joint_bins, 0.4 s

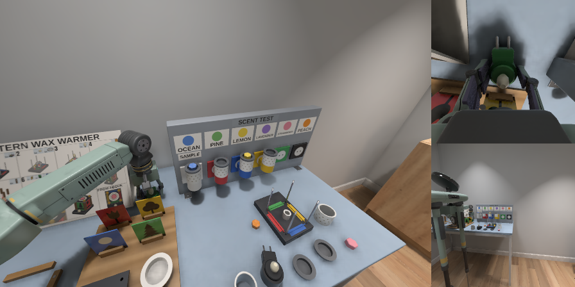R joints -67 101 81 108 78 94 128, 690 91 33, 4 1 -100, 15 -99 0, 55. Torso joints 546. Base. Camera 242 -28 500, 82 -27 -51, -31 -95 0

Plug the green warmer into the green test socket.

128 128 128 128 128 128 128 91 128 128 128 128
